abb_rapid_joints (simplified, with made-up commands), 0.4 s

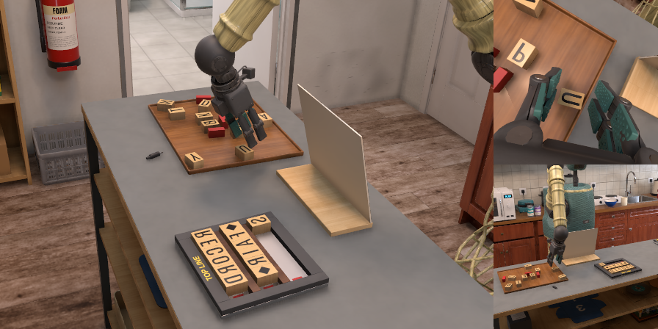R joints 142 15 -20 105 -13 -58 -19, 580 -510 73, -42 -2 -91, -5 100 0, 52. Torso joints 585. Base. Camera 1303 589 752, -47 -72 -51, -85 53 4
MoveAbsJ [142.1,15.5,-20.0,104.6,-12.6,-58.0,-19.0], v10, fine, tool0;
g_MoveTo 51.8;
Set_torso [585.5];
Set_base [0.0,0.0,0.0];

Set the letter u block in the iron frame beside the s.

MoveAbsJ [140.3,15.9,-19.7,104.6,-12.2,-56.2,-18.3], v60, fine, tool0;
